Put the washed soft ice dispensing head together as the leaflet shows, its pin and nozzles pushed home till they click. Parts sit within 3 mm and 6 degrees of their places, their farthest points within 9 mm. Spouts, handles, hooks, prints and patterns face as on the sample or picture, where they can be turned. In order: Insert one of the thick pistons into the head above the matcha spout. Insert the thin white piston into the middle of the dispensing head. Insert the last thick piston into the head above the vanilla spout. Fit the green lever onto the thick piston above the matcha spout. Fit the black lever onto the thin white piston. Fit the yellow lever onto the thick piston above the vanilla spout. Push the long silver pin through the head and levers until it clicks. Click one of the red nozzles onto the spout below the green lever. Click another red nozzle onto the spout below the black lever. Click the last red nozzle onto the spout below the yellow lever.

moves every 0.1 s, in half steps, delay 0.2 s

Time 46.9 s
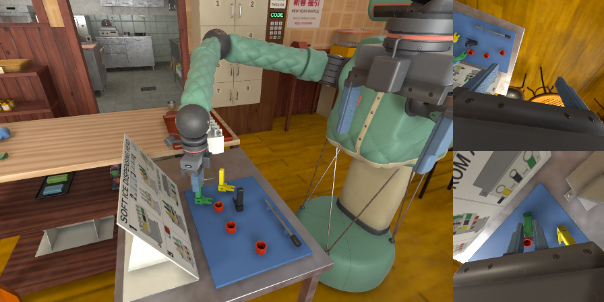C530 R485614390500600500521500598017e497525512 L560541323500600500543500410110e682506294

hold
hold
hold
hold
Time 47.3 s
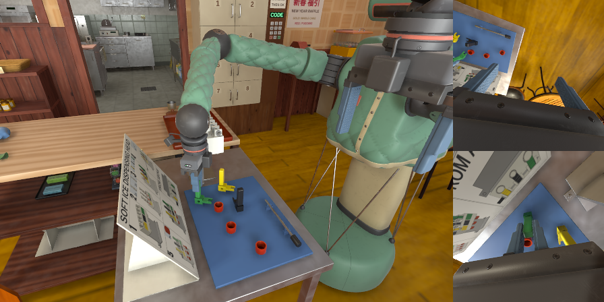C530 R485614390500600500521500598017e497525512 L560541323500600500543500410110e682506294

R502470504500504500500
R504442508500508500500e507474497
R507418515500522500500
R511408522500538500500
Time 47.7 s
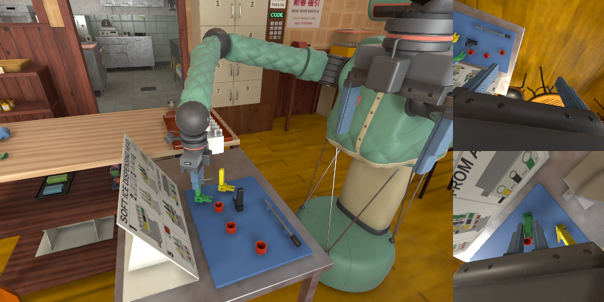C530 R485609390500600500523500597017e498522513 L560541323500600500543500410110e682506294

R513414526500548500500
R514420529500554500500
R515428535500556500500e512456521
R515428538500556500500e514452525
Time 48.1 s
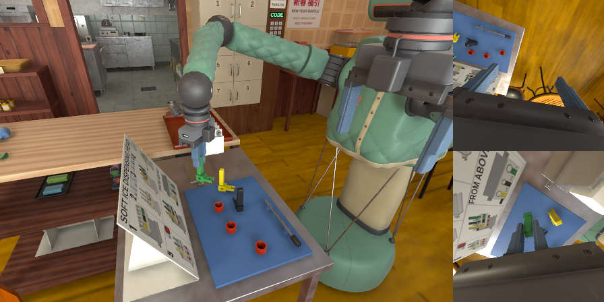C530 R488591395500600500553500585017e501511520 L560540323500600500543500410110e682506294

R517432539500554500500e515458528
R519434543500556500500e515460530
R521438547500556500500e517462531
R522438549500556500500e518462534
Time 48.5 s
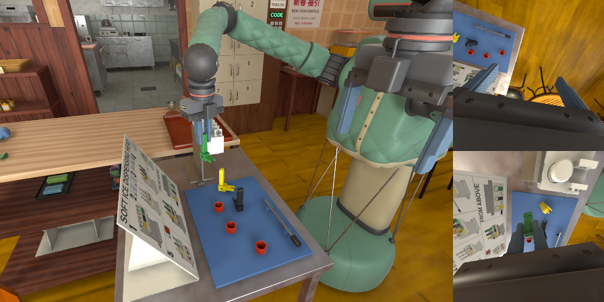C530 R491577403500600500583501556017e505500528 L560541323500600500543500410110e682506294

R522444552501556498500e518464537
R523448555500556500500e520464538
R525454559500556500500e521466544
R525458562500556500500e522468545
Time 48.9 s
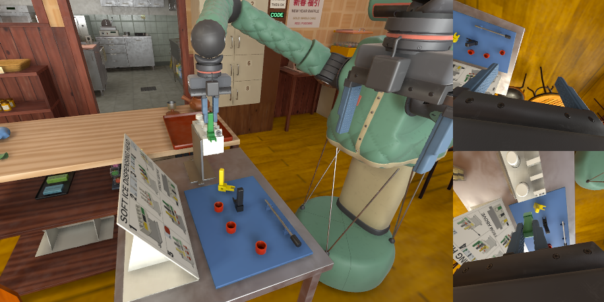C530 R496566414499600500598501517017e510490539 L560541323500600500543500410110e682506294

R524462563501556498500e522472545
R523470565501556498500e523476548
R526478567500558500500e523478550
R525484569500556500500e523480550
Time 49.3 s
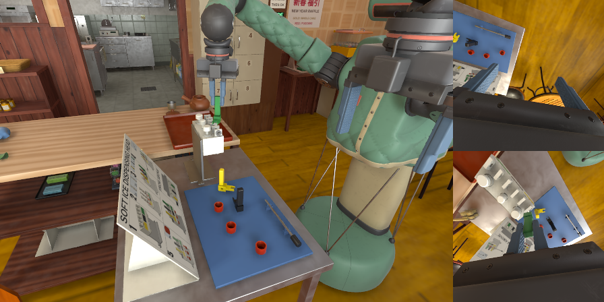C530 R501558427500600500597500476017e516482551 L560541323500600500543500410110e682506294

R525492569500558500500e523484550
R522502569500558500500e523488550
R521512568500558500500e521492547
R516520565500556500500e517496541
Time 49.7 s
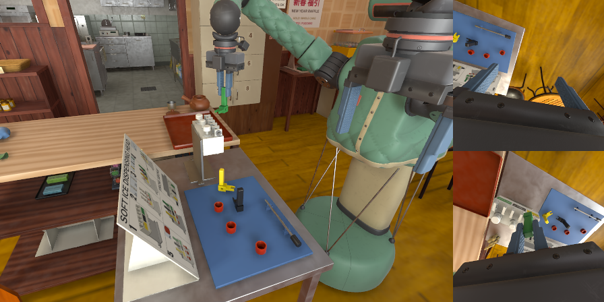C530 R506557441499600500579501438017e522478565 L560541323500600500543500410110e682506294

R512528560500556500500e506512541
R507536556501552498500e489538541
R498542548501542498500e484542533
R490544539500532500500e479550527
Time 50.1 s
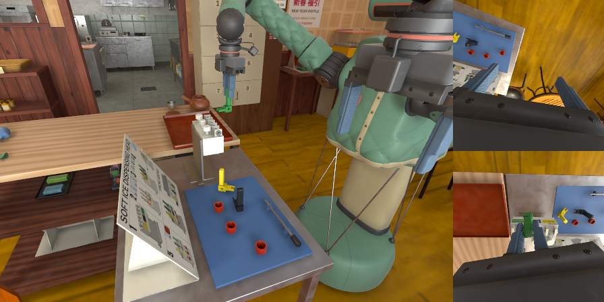C530 R509563453500600500548500412017e525480576 L560541323500600500543500410110e682506294

R485534521500518500500e472552512
R481524509500508500500e474540502
R488510504
R496500502
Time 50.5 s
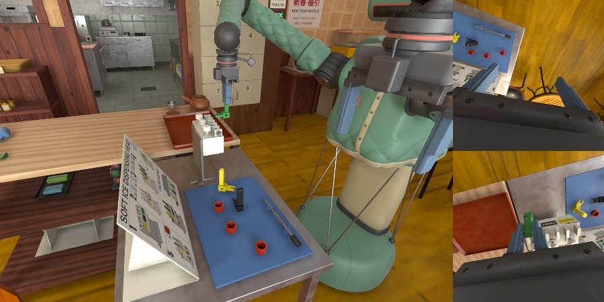C530 R505571458500600500533500406017e521489581 L560541323500600500543500410110e682506294

hold
hold
R494500498500498497500
R486500495498496496500
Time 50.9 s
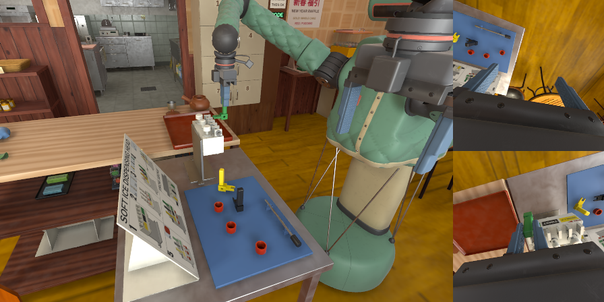C530 R505572458500600500533501406017e521489581 L560541323500600500543500410110e682506294

R474500489
R463498486
R458496487500500500500
R458496487
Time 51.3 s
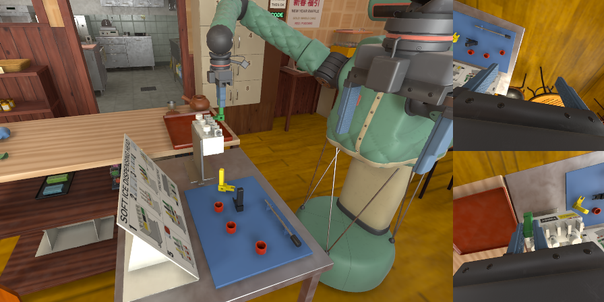C530 R499572456502600500534499406017e519491578 L560541323500600500543500410110e682506294

R465498490
R476498493e490500476
R487498498
R496498499
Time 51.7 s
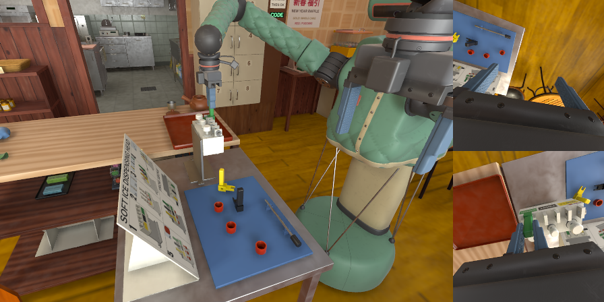C530 R492572453502600500535499406017e517492575 L560541323500600500543500410110e682506294

hold
hold
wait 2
R500498503499502502500
R500496503498502503500
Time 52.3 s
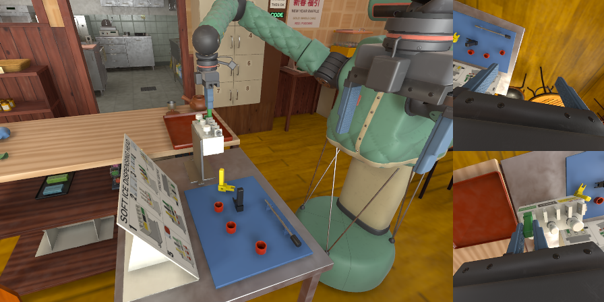C530 R491573453502600500535500406017e517491574 L560541323500600500543500410110e682506294

R500496503
R500498503
hold
hold
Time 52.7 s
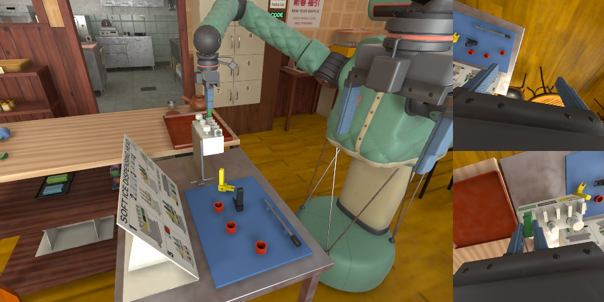C530 R491573453500600499534499406017e517491575 L560541323500600500543500410110e682506294

hold
R500498503500500500519
hold
hold
hold
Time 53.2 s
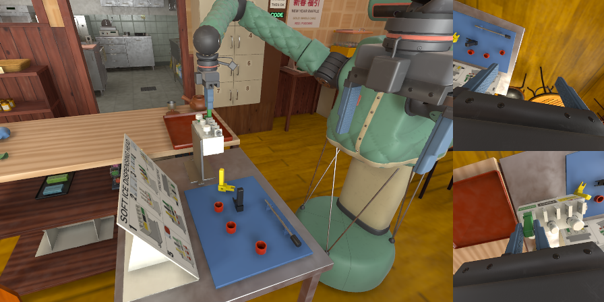C530 R491573453500600499534499406036e517491575 L560541323500600500543500410110e682506294

R502482501
R503454500500498500500
R507428490500488500510
R514410473500474500500e505474469
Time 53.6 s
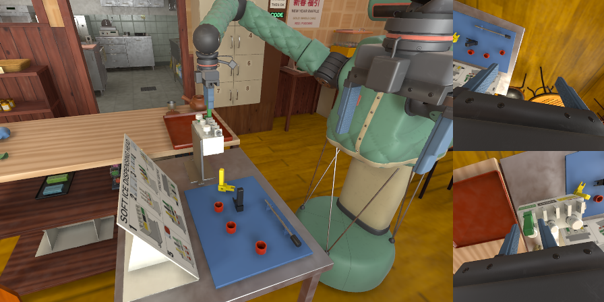C530 R491567452500600499535499406036e518490575 L560541323500600500543500410110e682506294

R520422451500462500500e495476448
R528450429500454500500e484484428
R531484417500448500500e475496414
R533512411500448500500e471508406
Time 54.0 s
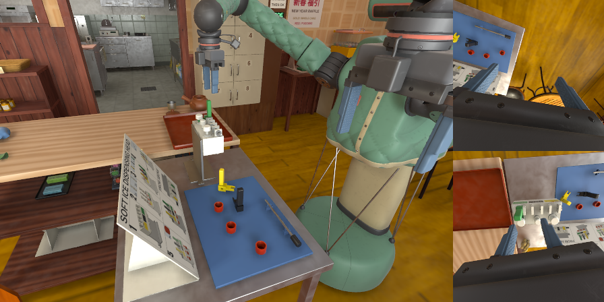C530 R495554443501600500557499418046e518485567 L560540323500600500543500410110e682506294

R535532412500450500500e467518404
R534542416499452502500e468526407
R532550420499452502500e469530408
R532558420498452499500e469536405
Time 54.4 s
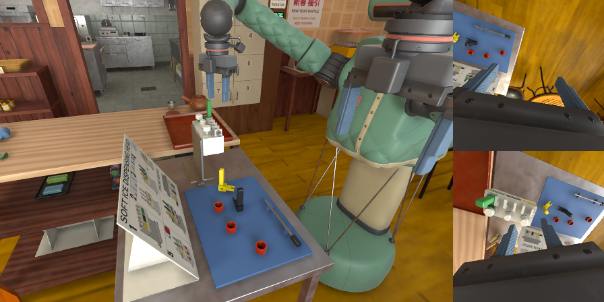C530 R501560424500600500583500444046e513486549 L560541323500600500543500410110e681506294

R529560423498454499500
R531564424500452500500
R530568426499450502500
R529572427497452500500
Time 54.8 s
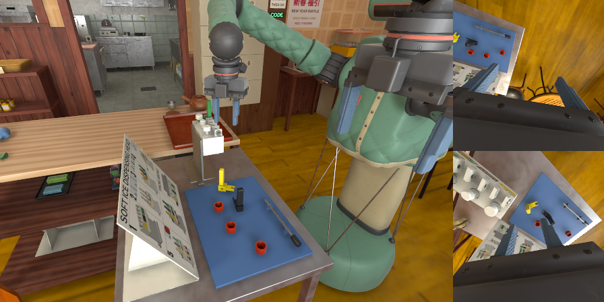C530 R508573406500600501597500476046e507493531 L560541323500600500543500410110e682506294

R528572432497452500500e483554413
R527572436500452500500
R523568443500460500500
R520564451499470502500
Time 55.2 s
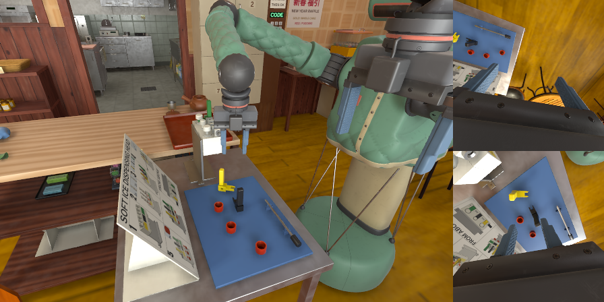C530 R514589391500600501599500512046e504503513 L560541323500600500543500410110e682506294

R515552464497482500500
R510540478497492500500
R504524491500498500500
R504510498
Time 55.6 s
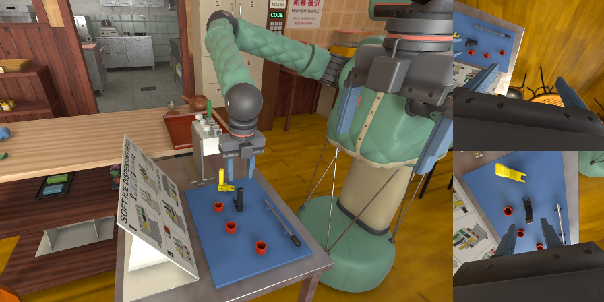C530 R517601382500600500596500527046e503511504 L560541323500600500543500410110e681505294

R502500501
hold
hold
R500514503
R502530501497500500500e497522483
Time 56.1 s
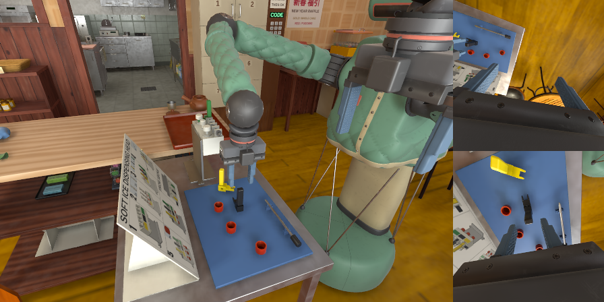C530 R517602382500600501596500528046e503512503 L560541323500600500543500410110e682505294

R502540501
R500538503
R500534503
R500526503
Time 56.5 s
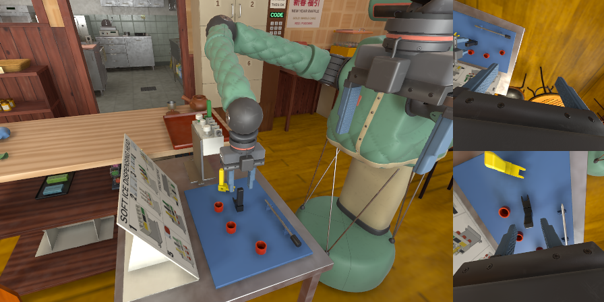C530 R517609382500600500596500527046e502515502 L560541323500600500543500410110e681506294

hold
R502502504
R502496501
R502496501500500500460
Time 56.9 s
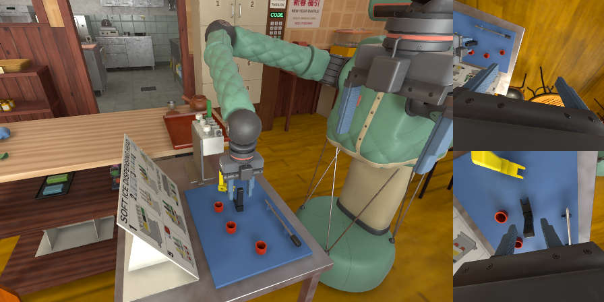C530 R517614382500600500596500527046e502517501 L560541323500600500543500410110e682506294

R500496503500500500460
R500496503500500500460
R500498503500500500473
hold
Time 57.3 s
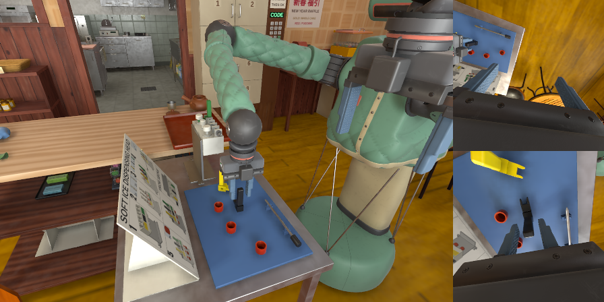C530 R517614382500600500596500527018e502517501 L560541323500600500543500410110e682506294

hold
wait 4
R511478520500494500500
R522458538500486500500
R530444558500470500500
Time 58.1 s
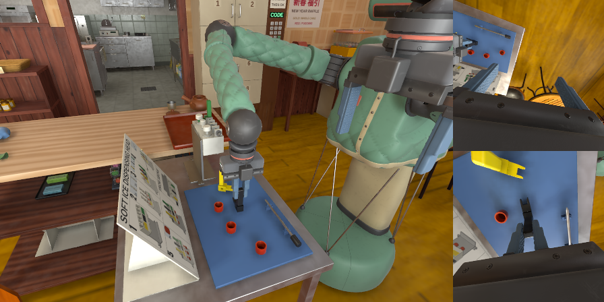C530 R518613383500600500596500529017e502517502 L560541323500600500543500410110e681506294

R532448569500454500500e497482554
R531448575500446500500e496484561
R528450576501446498500e497490564
R522452577501444498500e496494568
